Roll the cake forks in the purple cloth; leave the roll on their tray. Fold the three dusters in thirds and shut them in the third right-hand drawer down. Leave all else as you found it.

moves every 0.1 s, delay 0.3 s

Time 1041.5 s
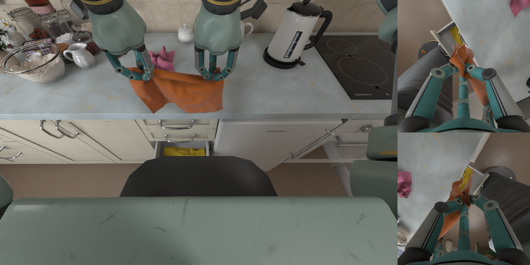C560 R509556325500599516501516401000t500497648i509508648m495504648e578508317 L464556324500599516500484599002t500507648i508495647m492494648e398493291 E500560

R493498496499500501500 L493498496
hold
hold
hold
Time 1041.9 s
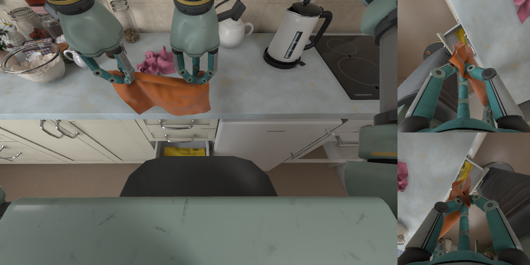C560 R501556322500599514500514401000t500497648i509508648m495504648e571506318 L457556322500599514500486599002t500507648i508495647m492494648e392495287 E500560

hold
R500499498
hold
R501500498
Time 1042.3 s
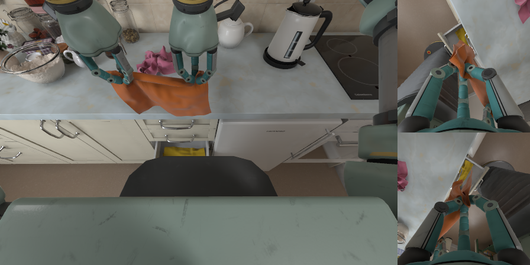C560 R501556322500599514500514401000t500497648i509508648m495504648e570506318 L457556322500599513500487599002t500507648i508495647m492494648e392495287 E500560

R502500498
hold
hold
hold
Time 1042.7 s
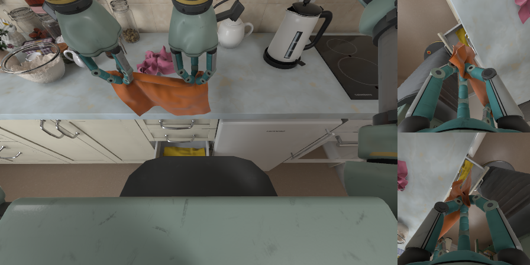C560 R501556322500599514500514401000t500497648i509508648m495504648e570506318 L457556322500599513500487599002t500507648i508495647m492494648e392495287 E500560

L501498498501500503500
L501498498501500506500
L502498498501499510500
L502499499500499513500e526482507
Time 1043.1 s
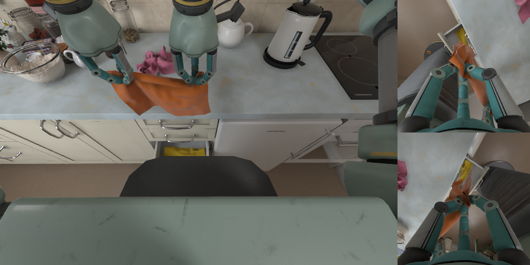C560 R501556322500599514500514401000t500497648i509508648m495504648e570506318 L457556322499599513500487599002t500507648i508495647m492494648e392495287 E500560

L503499499500499515500
L502499499500500515500
L501499498500500513500m542525456
L500499498501500510500
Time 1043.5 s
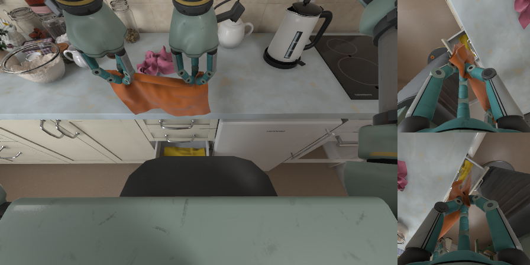C560 R501556322500599514500514401000t500497648i509508648m495504648e570506318 L456555322483598514501486599002t500507648i508495647m492494648e400489289 E500560

L500499499501500506500
hold
L500499499
hold
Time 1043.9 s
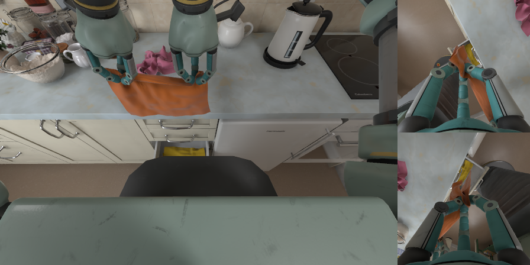C560 R501556322500599514500514401000t500497648i509508648m494504648e570506318 L456555322473595515503486599002t500507648i508495647m492494648e407484290 E500560

hold
hold
hold
hold
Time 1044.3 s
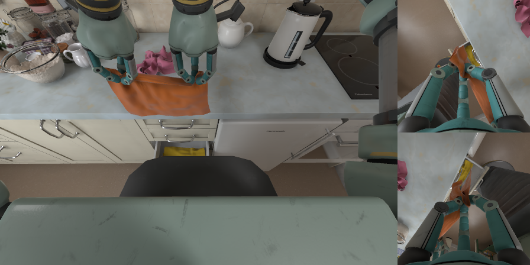C560 R501556322500599514500514401000t500497648i509508648m494504648e570506318 L456555322473595515503486599002t500507648i508495647m492494648e408484290 E500560

hold
hold
hold
hold
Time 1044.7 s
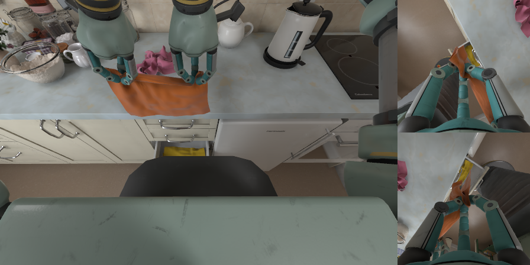C560 R501556322500599514500514401000t500497648i509508648m494504648e570506318 L456555322473595515503486599002t500507648i508495647m492494648e408484290 E500560

R501500499 L501500499
R501507498 L501507498
R501517498e499518508 L501517497
R501530497 L500531496
R501540496 L500541496499500500500
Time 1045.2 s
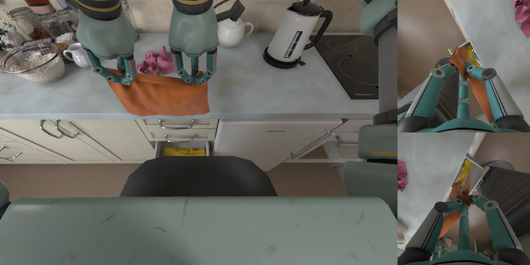C560 R501556322500599514500514401000t500497648i509508648m494504648e570506318 L456556322473595515503486599002t500507648i508495647m492494648e408485291 E500560

R500547496 L500547496
R500549495 L500549496
R500549495 L500549495
R501549495e496544509 L499549495
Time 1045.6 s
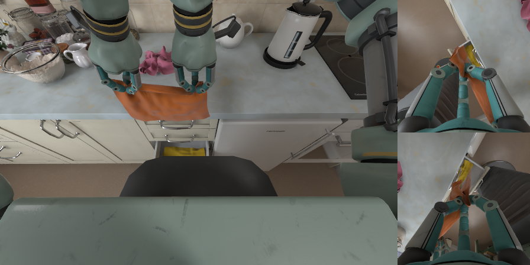C560 R501567321500599514500514401000t500497648i509508648m494504648e570516322 L456567321473595514503486599002t500507648i508495647m492494648e407491297 E500560

R500549495e497547508 L500548495
R500549496e496548506 L500548496
R500548496500499499500e498548505 L500549496
R501548496e499546502 L500549496e505522517
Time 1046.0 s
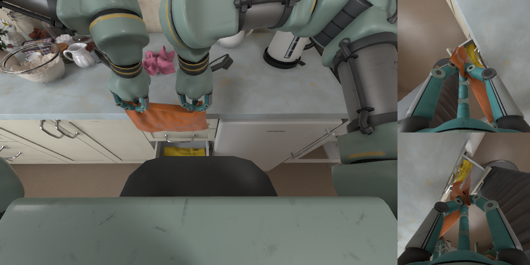C560 R501584320500599514500514401000t500497648i509508648m494504648e569531325 L456584320473595514503487599002t500507648i508495647m492494648e408502305 E500560

R501549496e500547500 L500549497e509535519
R501550497e502548498 L500549497500500501500e509539518
R501548499e503548495 L501548498e507543518
R501548500e504549493 L500549499e508540516
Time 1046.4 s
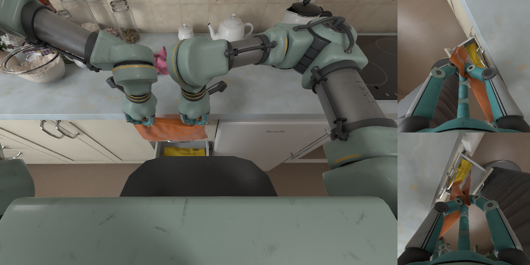C560 R500602319500599514501514401000t500497648i509508648m494504648e568547326 L456602319473595514503487599002t500507648i508495647m492494648e412512311 E500560

R501549499 L500549499500500500500e509539513
R501549499 L500549499e508539511
R502549499 L500549499e507540509
R502549500 L501549499
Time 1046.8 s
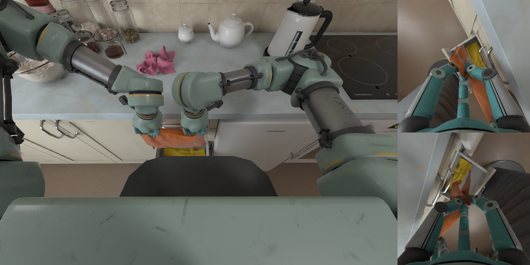C560 R500622319500599514501514401000t500497648i509508648m494504648e568563324 L456622318472595513503487599002t500507648i508495647m492494648e415527317 E500560

R502548500 L501548499
R501549500 L500548499
R501549499 L500549499
R501549500 L500549499
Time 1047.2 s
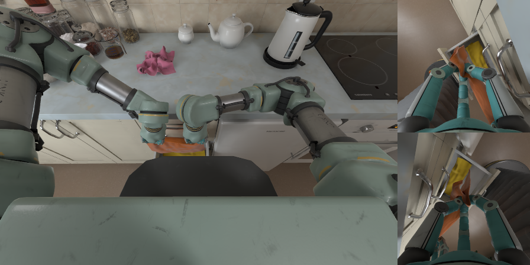C560 R500639319501599514501514401000t500497648i509508648m494504648e569579319 L456639318472595513503487599002t500507648i508495647m492494648e417541320 E500560

R501549500e502539477 L500549499
R501549500 L500549499
R501549500 L500549499e510539496
R501547501 L500547499
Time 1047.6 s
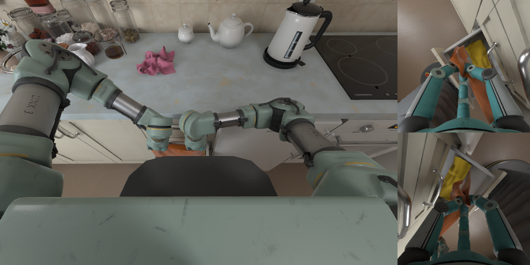C560 R500655318501599514501514401000t500497648i509508648m494504648e570592312 L456655318472595513503487599002t500507648i508495647m492494648e420555320 E500560

R501540501 L500540499
R501530501 L500530499
R501517500 L500517499
hold
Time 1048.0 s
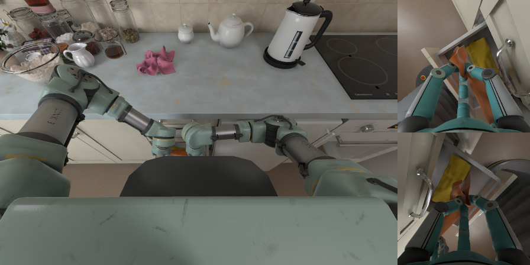C560 R500672318501599513501513401000t500497648i509508648m494504648e569602305 L456672318472595513503487599002t500507648i508495647m492494648e423568319 E500560

hold
hold
hold
hold
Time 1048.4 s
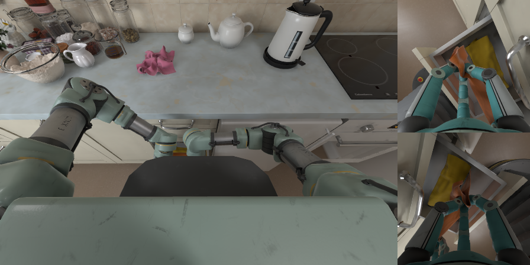C560 R500678318501599514501514401000t500497648i509508648m494504648e568604303 L456678318472595513503487599002t500507648i508495647m492494648e423572318 E500560

hold
R501501498499500500500 L500501497499500500500
R501504496498501500500 L500504495498499500500
R501509492496501501500 L500509492497499500500
R501511490496501501500 L500511490496498500500
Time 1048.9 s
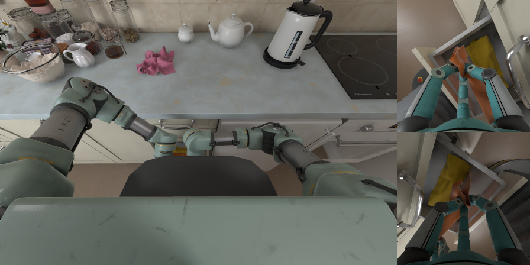C560 R500678319500599514501514401000t500497648i509508648m494504648e568604303 L456678318472595513503487599002t500507648i508495647m492494648e423572318 E500560

R501513489495500501500 L500513488495499500500
R501514489494500500500 L500513488495498500500
R501514488493500500500 L500514488493498500500
R500514488492500500500 L500514488492498500500
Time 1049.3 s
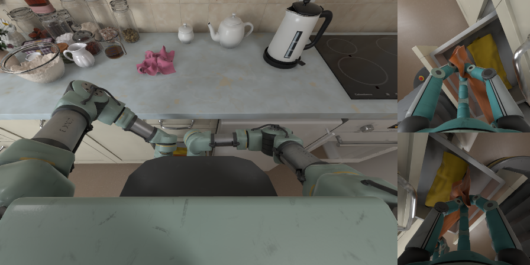C560 R500681316500600510500510400000t500497648i509508648m494504648e568606302 L456682316472596509502491600002t500507648i508495647m492494648e423575317 E500560

R500513488492500500500 L500513488492498500500
R500513488491500500500 L500513488492498500500
R501513488491500500500 L501513488492497500500
R501514489491500500500 L500514489492497500500
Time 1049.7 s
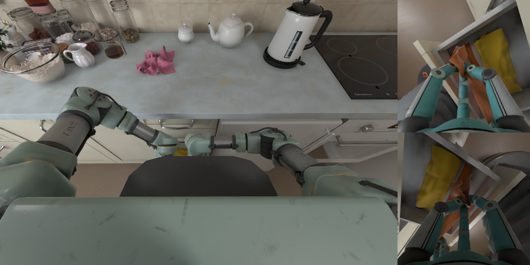C560 R500687312500600501500501400000t500497648i509508648m494504648e567608300 L456687312472596500499499600002t500507648i508495647m492494648e424580315 E500560

R501515490492500500500 L500515490492497500500
R501516492493500500500 L500516491493498500500e501517491
R500516492493500500500 L500516492493498500500e502519490
R500517493494500500500 L500516493493498500500
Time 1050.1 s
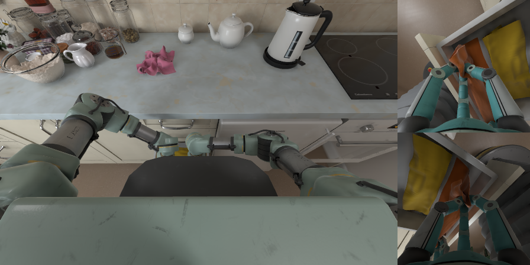C560 R500692308500600490500490400000t500497648i509508648m495504648e565610298 L456692308473596490496509600002t500507648i508495647m492494648e425584313 E500560

R500517494494500500500 L499517495
R501517497496500500500 L500517497496499500500
R501514498497500500500 L500515497497499500500
R501510498498500500500 L501510499
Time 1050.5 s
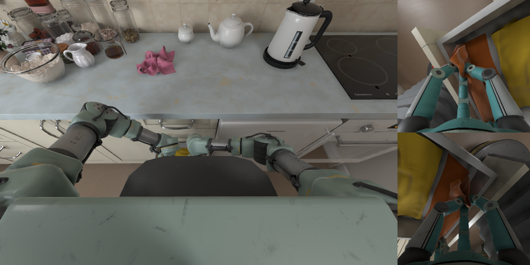C560 R500699305500598481500481402000t500497648i509508648m495504648e562612296 L456699305473594481494518598002t500507648i508495647m492494648e426590310 E500560

R501505499 L500505499499500500500
hold
hold
L500499499
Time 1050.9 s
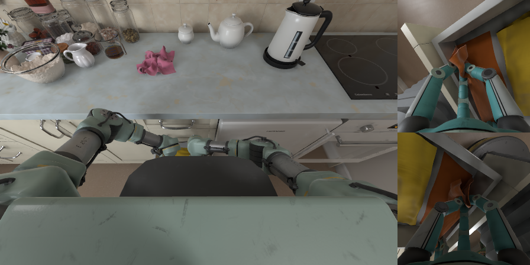C560 R501703305500598478500478402000t500497648i509508648m495504648e559614294 L456703304473594478493521597002t500507648i508495647m492494648e428594308 E500560

hold
R501499499
hold
hold
hold
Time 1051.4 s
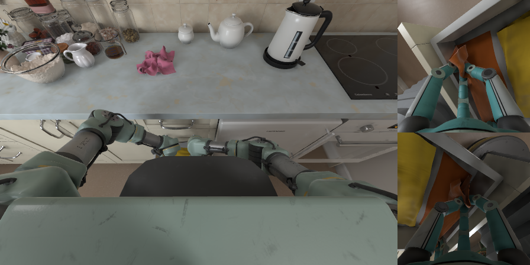C560 R500704305500598478500478402000t500497648i509508648m495504648e559614294 L456704304473594478493521597002t500507648i508495647m492494648e428594308 E500560

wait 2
R500501500500499500500 L500501500
R500503500 L500503500
R500506501 L500506501
R500507502501499500500 L500507502
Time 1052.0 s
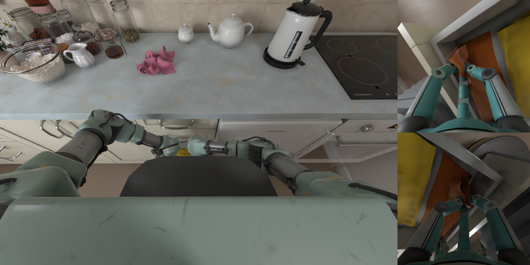C560 R500704305500598478500478402000t500497648i509508648m495504648e559614294 L456704304473594478493521597002t500507648i508495647m492494648e428594308 E500560

R501508505503499500500 L500507504502500500500
R501507507504499500500 L500507507504501500500
R501506508505500500500 L501506508505502500500
R500505508505500500500 L500506509506502500500
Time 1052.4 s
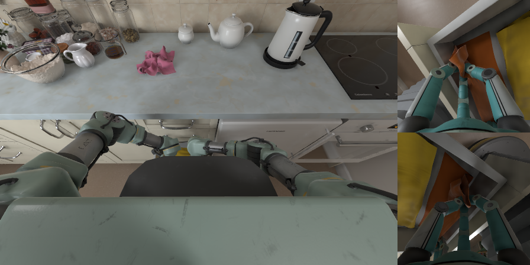C560 R500706305500598478501478402000t500497648i509508648m495504648e557615294 L456706305473594478493521597002t500507648i508495647m492494648e429596307 E500560

R500505508506500500500 L500505508506501501500
R501506508506500500500 L500506508505501500500
R501506508506500500500 L500506508505501500500
R501507508506500500500 L500507508505502500500
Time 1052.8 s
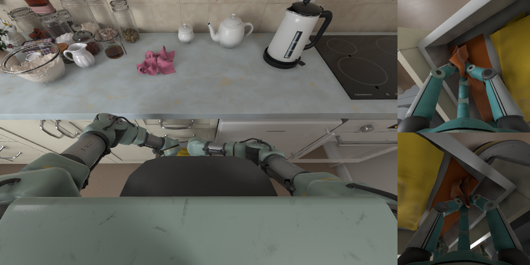C560 R500709309500599484501484401000t500497648i509508648m495504648e556615293 L456709309473595485495515599002t500507648i508495647m492494648e430597307 E500560

R500507508505500500500 L500507507505502500500
R501507507504500500500 L500507506504501500500
R500506505503500500500 L500506506504501500500
R501505503503500500500 L500505504
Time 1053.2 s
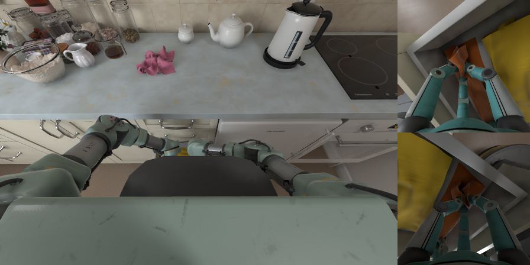C560 R500712312500600491501491400000t500497648i509508648m495504648e554616292 L456712312473596490497509600002t500507648i508495647m492494648e432599306 E500560

hold
R501500500 L500500500
hold
hold
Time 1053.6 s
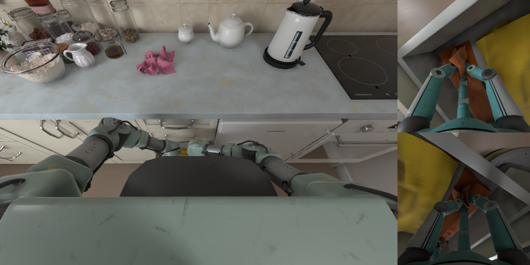C560 R500714314500600494501494400000t500497648i509508648m495504648e553616291 L456714313473596494498506600002t500507648i508495647m492494648e433600305 E500560

hold
hold
R501498501 L500499500
hold
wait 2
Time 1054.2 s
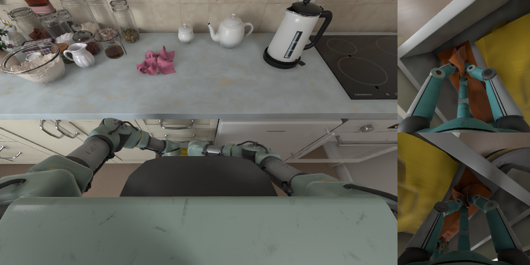C560 R500714314500600495501495400000t500497648i509508648m495504648e553616291 L456714314473596494498506600002t500507648i508495647m492494648e433600305 E500560

R501495497499500499500 L499494497
R501490494498500499500 L499489495499499501500
R501482492 L499481493
R500477491498500500500 L500477493
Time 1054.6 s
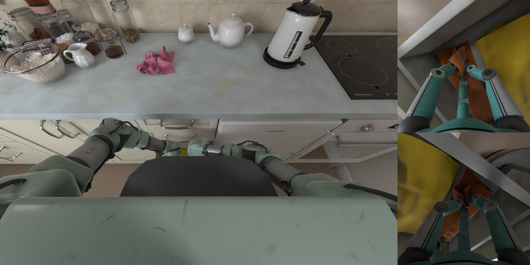C560 R500714314500600494501494400000t500497648i509508648m495504648e553616291 L456714314473596494498506600002t500507648i508495647m492494648e433600305 E500560

R501473493500500500500 L500473494
R500472495501500500500 L499472495501501500500
R501471498503500500500 L499471498503501500500
R501472500504500500500 L500471500504501500500
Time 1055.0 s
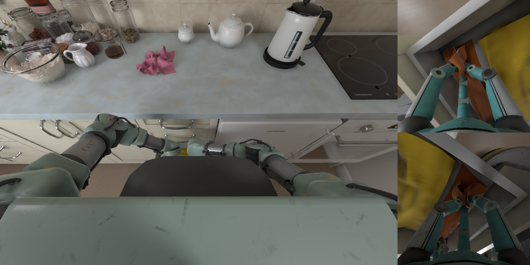C560 R500706312500600493501493400000t500497648i509508648m495504648e557615293 L456706311472596493497506600002t500507648i508495647m492494648e429595308 E500560

R501472504505500500500 L500472504505501500500
R501473506505500500500 L500472507505502500500t500465472
R501473508506500500500 L500473508506502501500
R501473509506500500500 L500473508506502501500
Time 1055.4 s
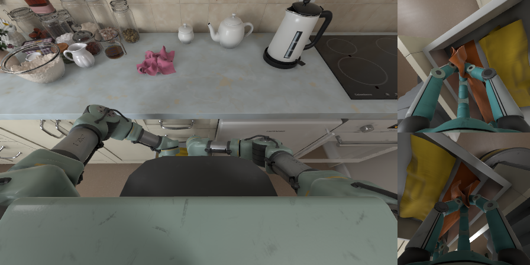C560 R500698312500600497501497400000t500497648i509508648m495504648e563612296 L456698312473596497498502600002t500507648i508495647m492494648e425589311 E500560

R500473510506500500500 L500473509506501501500e497480509
R500474511506500500500 L499473511506501500500e497479509
R501474512506500500500 L500474512506502500500
R501475512506500500500 L500476513506502500500
